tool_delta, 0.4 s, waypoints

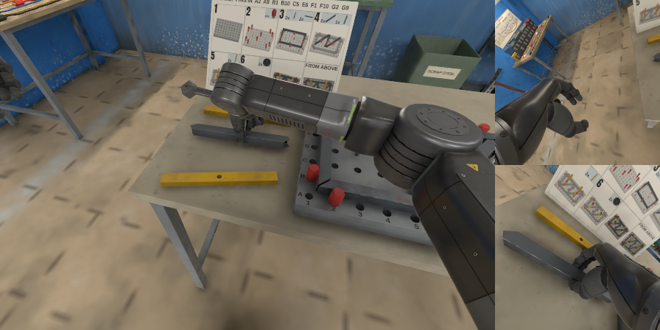R -12 416 483, 0 100 0, 26 1 97, 19, tips 15 30 124, 23 64 125, 6 64 125, -10 41 58, -21 41 53. L -388 208 321, 0 100 0, 29 0 -96, 40, tips 15 -19 125, 24 -74 125, 6 -74 126, -10 -40 66, -22 -39 59. Base. Head 0 41. Camera 440, 0 74 67, 100 0 0

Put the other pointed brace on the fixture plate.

R491502440500499499485t503526490i498485495m499486494r500500499l500501499 L501501499500500500499t500500500i500500500m500500500r500499499l500500500 B500500500 E501500
